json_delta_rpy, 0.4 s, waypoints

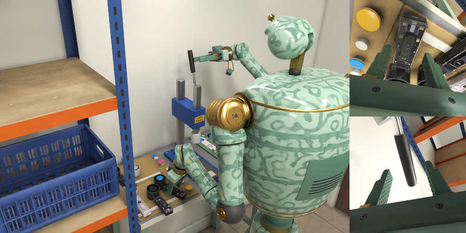R 542 82 483, 5 100 -6, -96 6 28, 55. L 285 318 23, 25 12 -96, -46 89 -1, 52. Base. Camera -699 732 930, 81 -35 -47, -39 -92 0

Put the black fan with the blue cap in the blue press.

{"right": {"position": {"x": 0.1, "y": -0.1, "z": 0.0}}, "left": {"position": {"x": 4.4, "y": 2.2, "z": -16.8}, "rotation": {"roll": -0.1, "pitch": -0.2, "yaw": 0.0}}, "base": {"forward": -0.1, "left": 0.0, "turn_left": 0.0}}
